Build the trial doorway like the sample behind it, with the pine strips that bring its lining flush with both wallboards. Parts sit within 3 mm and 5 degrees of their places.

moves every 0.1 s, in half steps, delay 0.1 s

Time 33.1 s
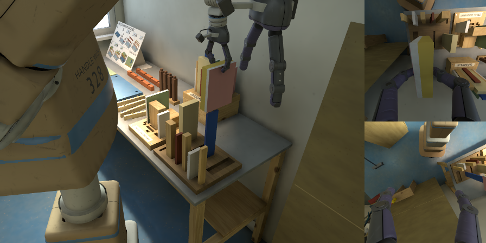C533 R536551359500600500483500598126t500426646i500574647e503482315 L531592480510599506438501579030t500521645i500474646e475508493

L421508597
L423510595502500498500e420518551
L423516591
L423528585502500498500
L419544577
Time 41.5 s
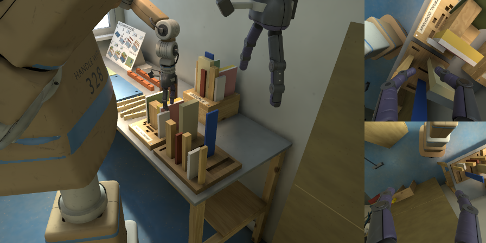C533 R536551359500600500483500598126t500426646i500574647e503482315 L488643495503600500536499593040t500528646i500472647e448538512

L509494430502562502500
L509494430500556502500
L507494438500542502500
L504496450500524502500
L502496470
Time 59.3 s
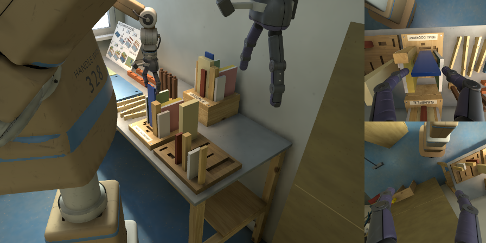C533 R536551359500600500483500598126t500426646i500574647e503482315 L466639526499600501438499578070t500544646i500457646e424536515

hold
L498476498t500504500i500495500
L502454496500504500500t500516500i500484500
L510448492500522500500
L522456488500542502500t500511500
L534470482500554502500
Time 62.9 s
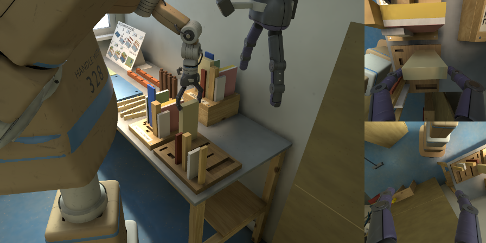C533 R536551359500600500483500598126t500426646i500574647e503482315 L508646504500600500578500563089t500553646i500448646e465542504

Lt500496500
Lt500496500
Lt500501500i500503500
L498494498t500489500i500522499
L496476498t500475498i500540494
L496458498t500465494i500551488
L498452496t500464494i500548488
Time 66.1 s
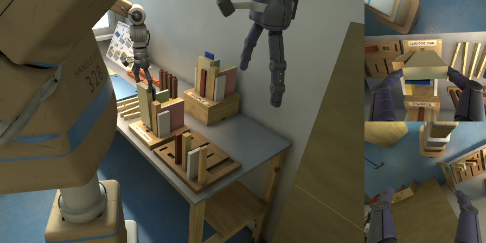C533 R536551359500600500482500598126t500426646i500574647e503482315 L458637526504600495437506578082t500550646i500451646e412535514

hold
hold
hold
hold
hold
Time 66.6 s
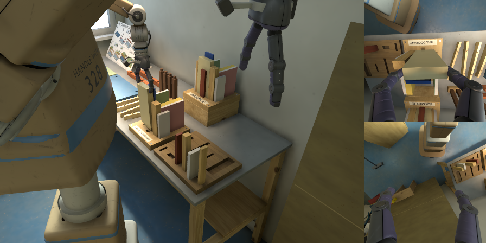C533 R536551359500600500483500598126t500426646i500574647e503482315 L458637525504600495438506578082t500550646i500451646e413535514

L502498496502500496500
L504502494504500494500
L502506494
L500506498
L496504502
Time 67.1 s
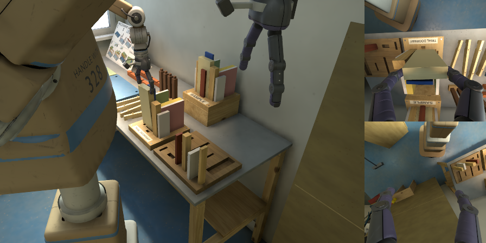C533 R536551359500600500483500598126t500426646i500574647e503482315 L459639525506600497438506578082t500550646i500451646e413535514

L494500502
L500502494504500504500
L508504484506500506500
L508502486506500506500
hold
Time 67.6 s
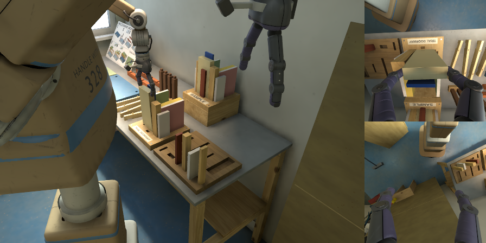C533 R536551359500600500483500598126t500426646i500574647e503482315 L460641524504600499438503578082t500550646i500451646e416536515

hold
L496496498
hold
L500498496502500502500
L506504492502500506500
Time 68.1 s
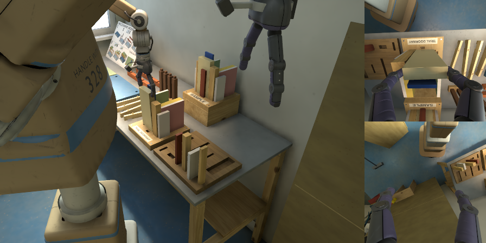C533 R536551359500600500483500598126t500426646i500574647e503482315 L460641524503600500438502578082t500550646i500451646e417536515

L510512490502500508500t500474497i500537494
L508512492502500506500t500492500i500511500
L502510496t500501500i500499500
Lt500503500i500497500
Lt500506500i500495500
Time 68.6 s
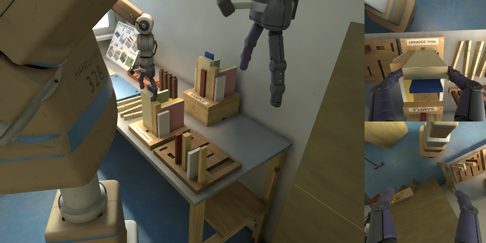C533 R536551359500600500482500598126t500426646i500574647e503482315 L462645523499600501438499578086t500551646i500449646e423537515

Lt500510500i500490500
Lt500507500i500493500
Lt500503500i500496500
hold
Lt500499500i500501500
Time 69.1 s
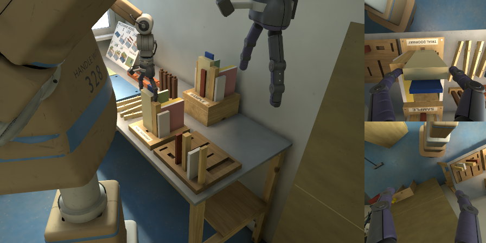C533 R536551359500600500483500598126t500426646i500574647e503482315 L462645523499600501438499578102t500560646i500441647e423537515

hold
L498492496
L498472496
L498454490500504500500t500493500i500507500
L496450470500520498500t500488500i500512500
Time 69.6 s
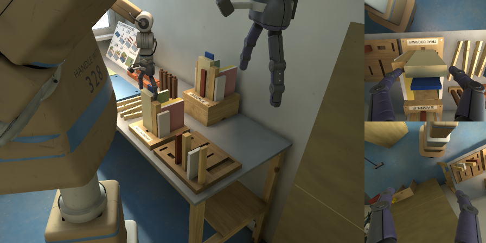C533 R536551359500600500483500598126t500426646i500574647e503482315 L462641523499600501438499578101t500559646i500442647e422536515

L496456446500538496500i500512500
L507470428500552496500t500493500i500512500
L521486420498560496500t500496500i500512500
L537502418498564494500t500496500i500512500
L547510418498564494500t500494500i500512500
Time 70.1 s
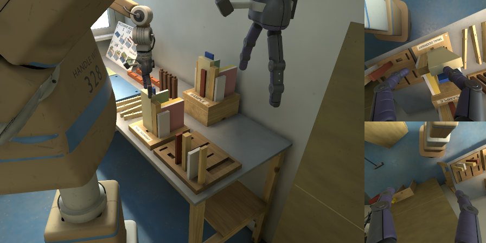C533 R536551359500600500483500598126t500426646i500574647e503482315 L464634507503600500474501597070t500546646i500459647e417535515

L551516420498562494500t500492500i500505500
L555518422498562494500t500489500i500505500e582506501
L557522423496564494500t500499500i500502500
L561524425498566492500t500492499i500516497
L559526425498564492500t500495500i500502500
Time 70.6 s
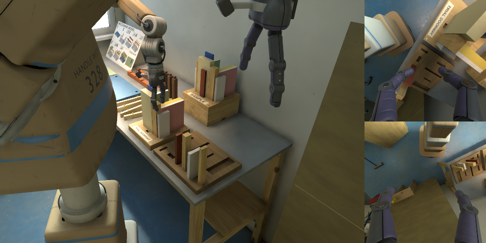C533 R536551359500600500482500598126t500426646i500574647e503482315 L479640487507600495532502595052t500537646i500468647e436537515

L561526425498564492500t500488498i500514497
L561526425498562494500t500498500i500494501
L559524427498558494500e588518461
L547518440498536496500t500503501e568510467
L534512456500516496500
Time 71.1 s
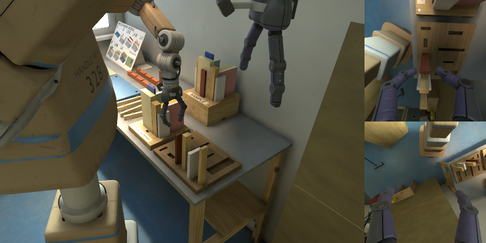C533 R536551359500600500483500598126t500426646i500574647e503482315 L495647468508599490576501565041t500530645i500472646e459542508

L516506476500504498500
hold
hold
hold
hold
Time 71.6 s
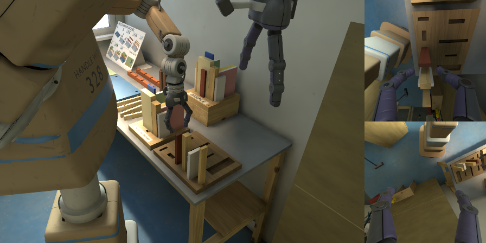C533 R536551359500600500483500598126t500426646i500574647e503482315 L498649464509599489579500562044t500531646i500470646e465544504

L498498498t500499500i500501500
L498510498t500498500i500504500
L496522498t500492499i500511498
L496534498500500498500t500497500i500504500
L498536498t500496500i500504500
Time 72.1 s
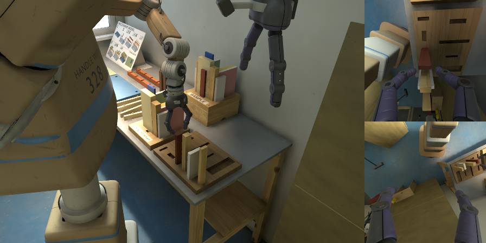C533 R536551359500600500483500598126t500426646i500574647e503482315 L498653464509599489579500562035t500527645i500475646e466545503

L498530498t500497501i500502501
L498520498i500503501
L498508498t500496500i500504500
Lt500495498i500507498
Lt500484494i500524491
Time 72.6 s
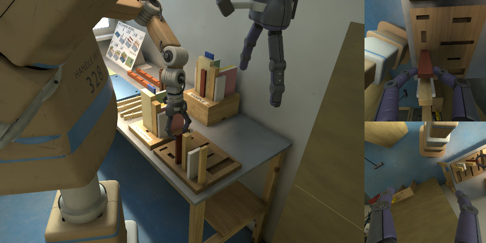C533 R536551359500600500483500598126t500426646i500574647e503482315 L498659465509599489579500562028t500523646i500478646e466550502

Lt500473488i500538480
Lt500471486i500542476
Lt500470485i500542475
hold
L498494498
L498476498t500471486
L498458498
L498454498
L498460498
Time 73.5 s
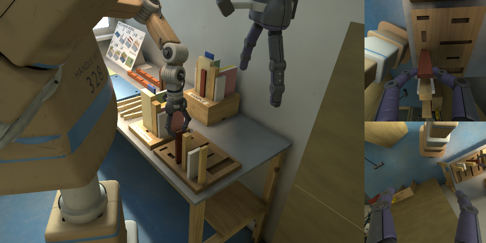C533 R536551359500600500483500598126t500426646i500574647e503482315 L498655465509599489579499562025t500521645i500479646e465548503

L498476498
L498490496
hold
hold
L498496498
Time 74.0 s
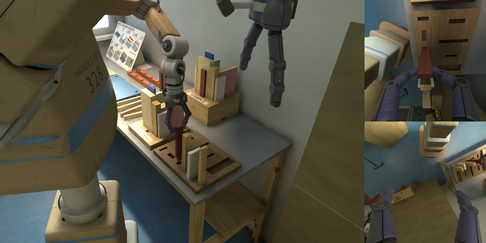C533 R536551359500600500483500598126t500426646i500574647e503482315 L498650465509599489579499562025t500521645i500479646e464545504

hold
L496494500500498500500
L484488512500490500500
L468482526498480500500
L448478544496464500500
L435480555496448500500
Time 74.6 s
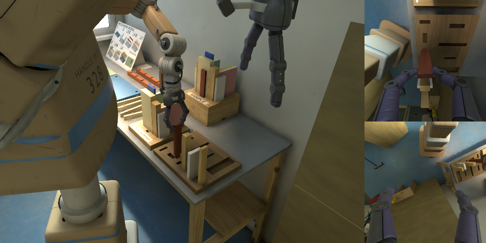C533 R536551359500600500483500598126t500426646i500574647e503482315 L495648467510599489574500567025t500521645i500479646e460544507

L429484559494440500500
L429490559494438500500
L431492559496440500500
L433494559496440500500
L435496559494440500500
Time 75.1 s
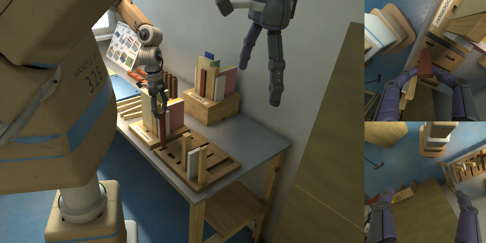C533 R536551359500600500483500598126t500426646i500574647e503482315 L478645483515598491531504595025t500521645i500479646e434540515

L431498561494440500500
L433498563496440500500
L437500565496440500500
L445504568494440500500e446488488
L451506568494442500500e460492490
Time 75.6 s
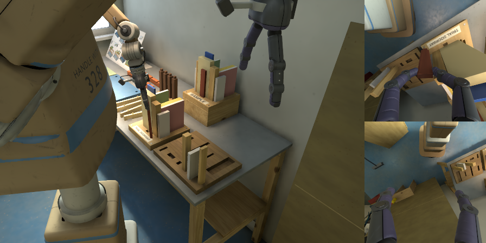C533 R536551359500600500483500598126t500426646i500574647e503482315 L462646500519598496478508597025t500521645i500479646e413535514

L463512568496446500500e484494498
L471516566498452500500
L486516552500470500500
L496512534500488500500
L500506516
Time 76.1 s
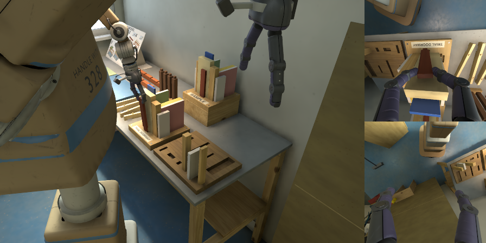C533 R536551359500600500483500598126t500426646i500574647e503482315 L454650518520598501439512578025t500521645i500479646e408534513

hold
hold
hold
hold
hold
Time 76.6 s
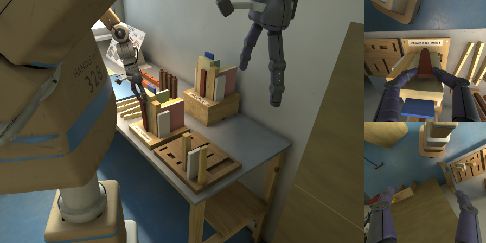C533 R536551359500600500483500598126t500426646i500574647e503482315 L454651520520598501438512578025t500521645i500479646e410535513

L502500500502500498500
L504504500502500496500
L502506500
L500506498
L496502500
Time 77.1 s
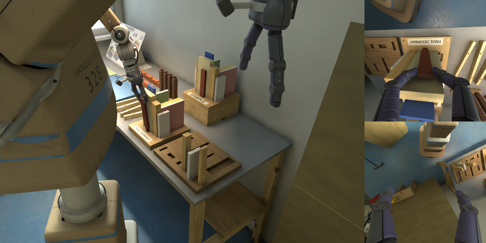C533 R536551359500600500483500598126t500426646i500574647e503482315 L455652521521598502438512578025t500521645i500479646e411535514

L494500500
L502504492506500506500
L512506480512500512500
L512504482510500510500
hold
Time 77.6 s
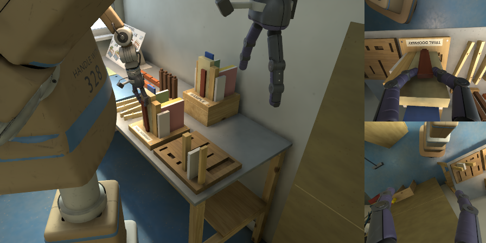C533 R536551359500600500483500598126t500426646i500574647e503482315 L456654519517598506438506578025t500521645i500479646e414536514

hold
L498496498
L500498496502500502500
L508504492502500508500
L514510488504500514500t500478491i500534483
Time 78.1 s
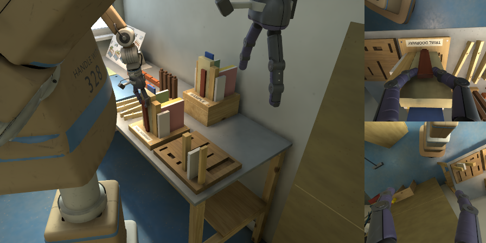C533 R535551359500600500483500598126t500426646i500574647e503482315 L456655519515599507438504578025t500521645i500479646e416537515

L512512490504500512500t500492498i500513496
L504510494t500501500i500499500
L496504498t500503500i500497500
Lt500504500i500495500
Lt500508500i500492500
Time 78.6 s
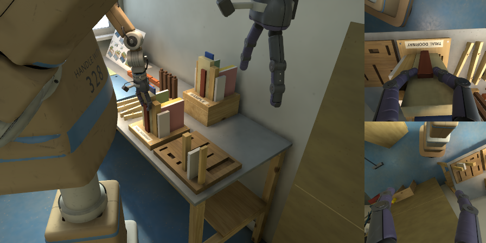C533 R536551359500600500482500598126t500426646i500574647e503482315 L458658517508599509438498578031t500524646i500477646e423540515

hold
Lt500504500i500496500
hold
hold
hold
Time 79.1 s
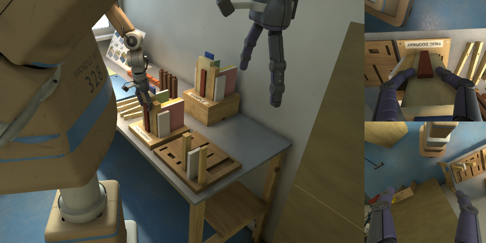C533 R536551359500600500483500598126t500426646i500574647e503482315 L458658517508599509438498578044t500531646i500470646e423540515

L498476496
L496454490500502500500i500501500
L492446466500510500500t500495500i500507499
L491448440500520500500t500500501i500501500
L503462416498534500500t500494499i500510498
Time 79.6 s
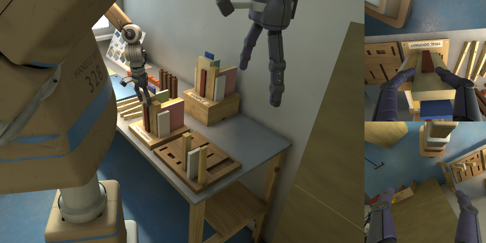C533 R536551359500600500483500598126t500426646i500574647e503482315 L458650513509599509441498581039t500528646i500473646e418537515

L523474404498546500500t500501500i500498500
L555484402498554500500i500498501
L581488405500560500500
L589490405500562500500
L591492401498562498500i500499500
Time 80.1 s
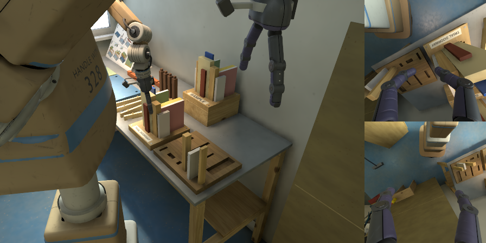C533 R536551359500600500483500598126t500426646i500574647e503482315 L470645490512599503483499599039t500528646i500472647e426539515

L589492403498560498500
L587494405500560500500
L589492403500560500500e626510451
L591492403498560500500e621502441
L593492403498562498500
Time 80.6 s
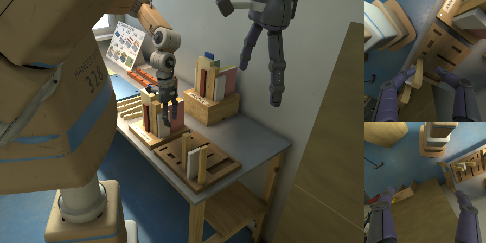C533 R536551359500600500482500598126t500426646i500574647e503482315 L494643464512599495537500593040t500529646i500472647e458544508

L591494403498562498500
L587494405500556498500
L583494409500550498500
L563494429500532498500
L542494452
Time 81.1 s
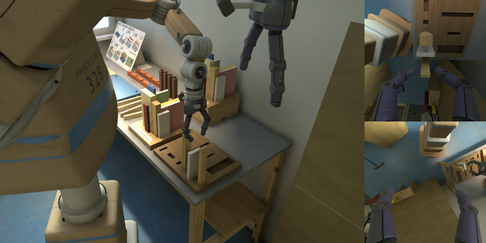C533 R536551359500600500483500598126t500426646i500574647e503482315 L517643441508599490577500564040t500529646i500472647e483545488

L520494476
L504496492
hold
hold
L498498498500500500500
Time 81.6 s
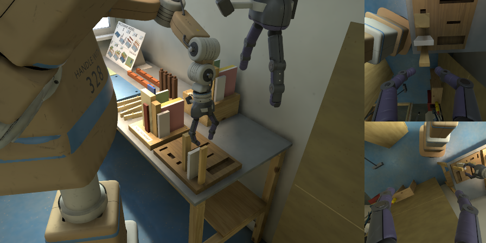C533 R536551359500600500483500598126t500426646i500574647e503482315 L521642436509599489578500562040t500529646i500472647e488545482

hold
hold
hold
L496510498i500501500
L496524498t500496499i500506498
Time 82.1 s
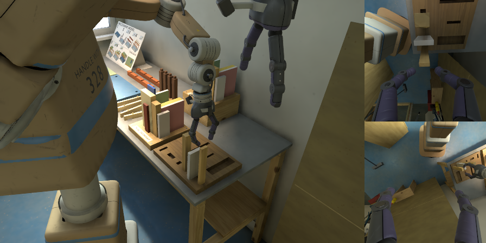C533 R536551359500600500483500598126t500426646i500574647e503482315 L521643436509599489578500562040t500529646i500472647e488545481

L498534498t500500501i500501500
L498538498t500495499i500508498
L498530498t500497501i500503501
L498520498t500495500
L498508498t500496500i500503501
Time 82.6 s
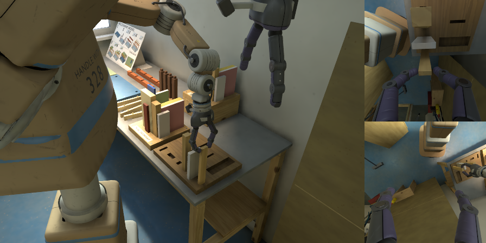C533 R536551359500600500483500598126t500426646i500574647e503482315 L521652436508599489578500562030t500524646i500478646e487551479

Lt500495500i500504500
Lt500495500i500505500
Lt500496499i500507498
Lt500485494i500524490
Lt500474487i500538479
Lt500471485i500542475
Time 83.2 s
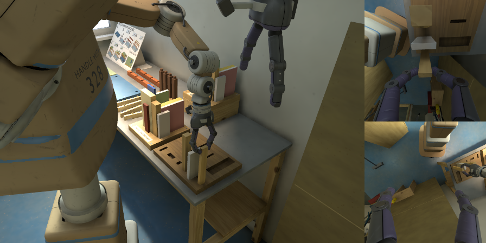C533 R536551359500600500483500598126t500426646i500574647e503482315 L521652436509599489578500562022t500520646i500481646e487552479

L496494498t500470485i500542475
L496476498t500471485
L498458498e506472504
L498454498e506466506
L498460500
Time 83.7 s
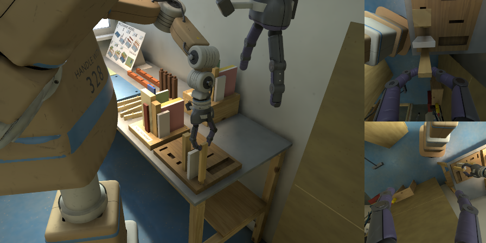C533 R536551359500600500483500598126t500426646i500574647e503482315 L521647436509599489578500562021t500519645i500481646e488549480

L498474498
hold
hold
hold
L476490488
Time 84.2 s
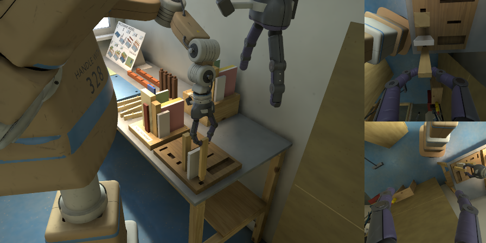C533 R536551359500600500483500598126t500426646i500574647e503482315 L521643436509599489578500562021t500519645i500481646e488545481

L452482478
L428478475
L412482487
L406488519
L413494555
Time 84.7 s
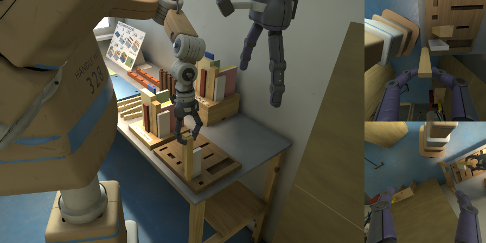C533 R536551359500600500483500598126t500426646i500574647e503482315 L505640433509599489578499562021t500519645i500481646e486545485

L419498585
L423498603
L427498607498500500500e381478585
L427498609e367476575
L427496609
